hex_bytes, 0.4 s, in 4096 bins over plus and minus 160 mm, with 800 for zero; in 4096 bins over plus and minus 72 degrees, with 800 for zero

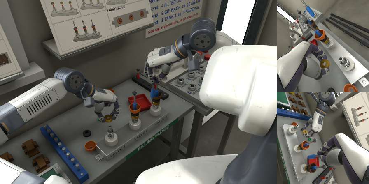R 57 431 628, -7 97 24, -99 -11 13, 0, tips 15 41 124, 24 51 125, 6 53 125, -10 42 60, -21 40 54. L -111 575 596, 0 100 -1, -84 0 -54, 23, tips 16 -27 124, 24 -64 125, 6 -66 125, -10 -41 57, -21 -40 52. Base. Camera 1484, 0 61 79, 100 0 0

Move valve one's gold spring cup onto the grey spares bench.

800800800800800800FFF80080080080080080080080080080080080080080080057A717B1A800800800E8E7F47F77FD8008008008008008007FE7F17F4800800800800800800
